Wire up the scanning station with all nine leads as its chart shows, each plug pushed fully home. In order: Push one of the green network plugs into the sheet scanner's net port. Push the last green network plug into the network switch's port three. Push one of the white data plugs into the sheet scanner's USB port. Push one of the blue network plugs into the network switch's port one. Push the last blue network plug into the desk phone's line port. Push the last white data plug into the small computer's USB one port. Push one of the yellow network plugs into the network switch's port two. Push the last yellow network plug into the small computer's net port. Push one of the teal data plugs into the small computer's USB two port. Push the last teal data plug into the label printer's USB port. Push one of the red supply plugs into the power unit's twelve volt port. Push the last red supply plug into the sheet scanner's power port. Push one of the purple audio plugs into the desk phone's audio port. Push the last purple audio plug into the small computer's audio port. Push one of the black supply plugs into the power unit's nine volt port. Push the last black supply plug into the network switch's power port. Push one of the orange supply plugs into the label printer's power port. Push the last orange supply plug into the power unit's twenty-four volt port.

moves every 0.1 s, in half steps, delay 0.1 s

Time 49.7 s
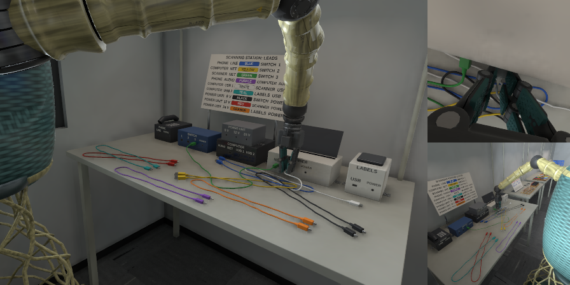C516 R573595492499600500579500439016e537467402

hold
R499500502
R500500500
hold
R500500500500500500520
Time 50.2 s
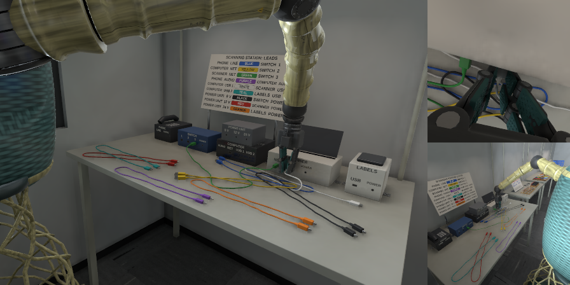C516 R573595492500600500579500439016e537467401

hold
hold
hold
R497496500
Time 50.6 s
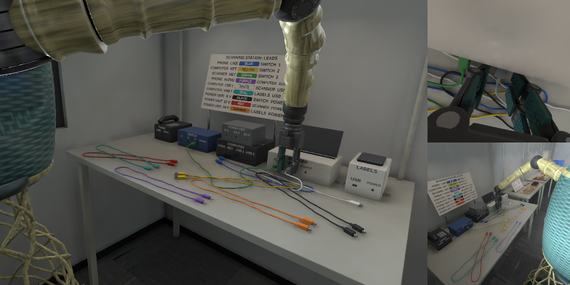C516 R573595492500600500579500439036e537467401

R497486500
R495474496
R477460481500496500500
R452454470500490500500
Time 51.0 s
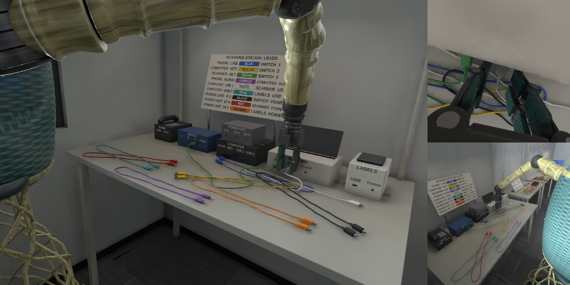C516 R572593492500600500579500439036e537465400

R422460492500470500500e494460472
R400472526498452499500e493476502
R395488552498442499500
R399496566499438502500
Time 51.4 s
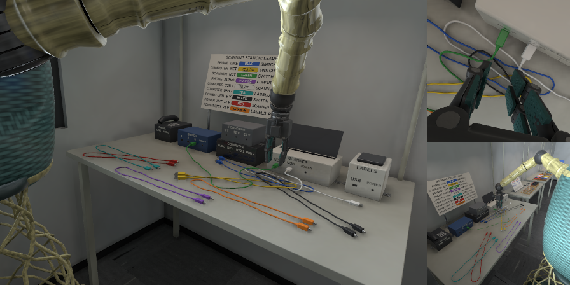C516 R557585490500600501590500457036e536457395

R403498571499436502500e487504561
R404498572500436500500e487508561
R406500573500438500500e486510563
R411500570500440500500e483510563
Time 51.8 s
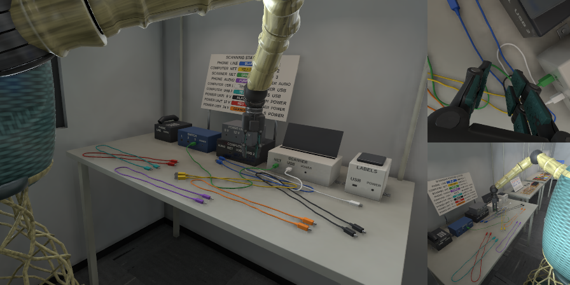C516 R537584505500600500600500503036e533457408

R421500565500448500500e482510558
R432500556502456501500
R450500547502464501500
R466500539502472501500
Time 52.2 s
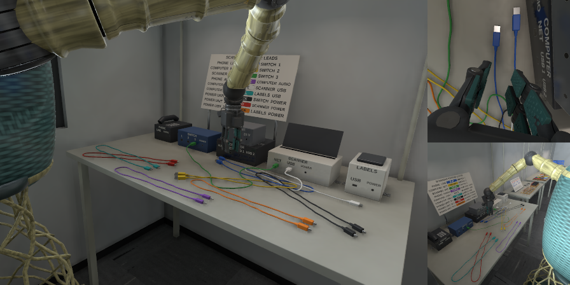C516 R520584519500600500591500541036e529459421

R482500529500484500500
R495502519500494500500
R503500510
hold
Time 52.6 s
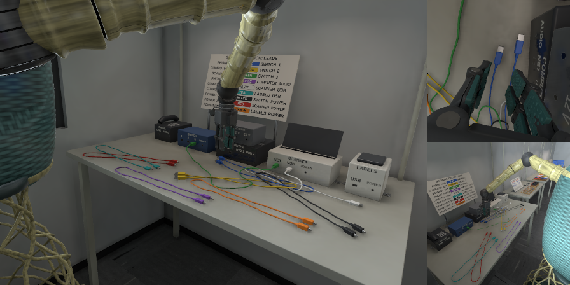C516 R515584526500600500584500554036e527460427

hold
hold
R497512498500498500492
R495526496e504518501
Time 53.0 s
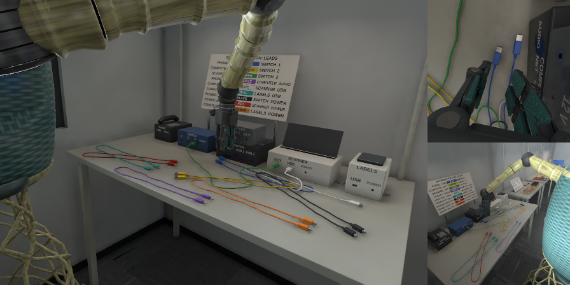C516 R515584526500600500585500553036e527460427

R491542495500496500500e504526508
R491550495500496500500e503526510
R491550495500496500500e500524513
R494540498e500522510
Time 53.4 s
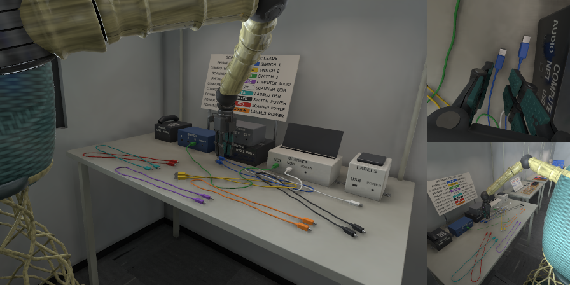C516 R514592525500600500583500556028e527465429

R497534500e500522510
R500530500e500520510
R500524500e499512507
R497518500e499512507
